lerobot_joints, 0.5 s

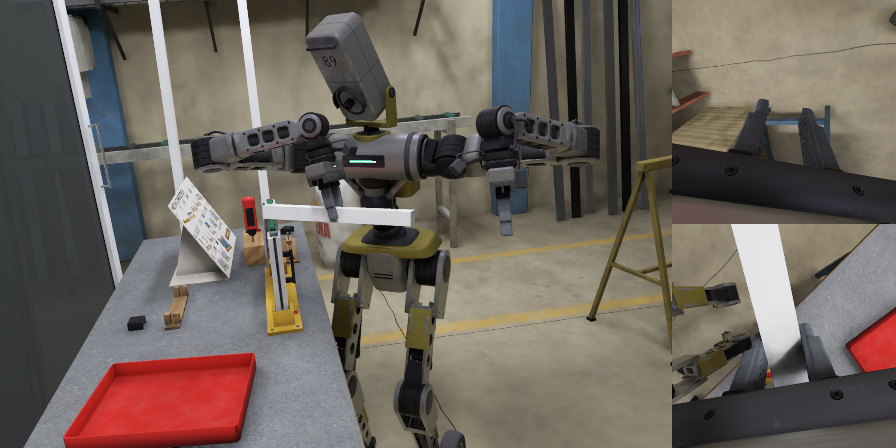R joints 101 24 -75 122 -82 87 8, 319 11 1060, 15 26 -95, 99 1 16, 32. L joints 146 83 -123 118 93 -101 132, 365 401 1063, 21 14 -97, -96 -16 -23, 32. Torso joints 385. Base. Camera 1447 556 1436, -86 -42 -31, -41 91 -8
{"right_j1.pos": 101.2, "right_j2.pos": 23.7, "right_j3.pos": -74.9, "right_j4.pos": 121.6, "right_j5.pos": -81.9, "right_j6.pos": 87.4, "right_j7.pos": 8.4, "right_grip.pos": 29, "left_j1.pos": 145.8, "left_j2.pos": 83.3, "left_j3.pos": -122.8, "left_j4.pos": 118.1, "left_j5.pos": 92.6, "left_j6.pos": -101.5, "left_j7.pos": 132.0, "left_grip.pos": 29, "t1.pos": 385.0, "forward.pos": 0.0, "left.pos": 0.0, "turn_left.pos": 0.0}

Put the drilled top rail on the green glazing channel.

{"right_j1.pos": 101.3, "right_j2.pos": 23.7, "right_j3.pos": -74.8, "right_j4.pos": 121.7, "right_j5.pos": -81.8, "right_j6.pos": 87.5, "right_j7.pos": 8.4, "right_grip.pos": 19, "left_j1.pos": 145.7, "left_j2.pos": 83.3, "left_j3.pos": -122.8, "left_j4.pos": 118.1, "left_j5.pos": 92.5, "left_j6.pos": -101.3, "left_j7.pos": 132.0, "left_grip.pos": 29, "t1.pos": 385.0, "forward.pos": 0.0, "left.pos": 0.0, "turn_left.pos": -18.3}
